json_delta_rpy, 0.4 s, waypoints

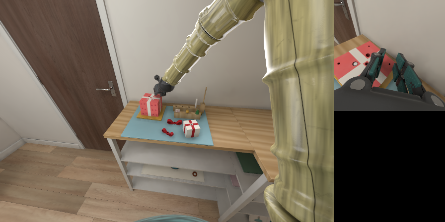R 890 -50 183, 81 16 -56, 20 -98 1, 30. Camera 137 -11 544, 81 -11 -58, -13 -99 0

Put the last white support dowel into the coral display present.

{"arm": {"position": {"x": -22.9, "y": -113.5, "z": 5.6}, "rotation": {"roll": 0.3, "pitch": 0.2, "yaw": -7.8}}}
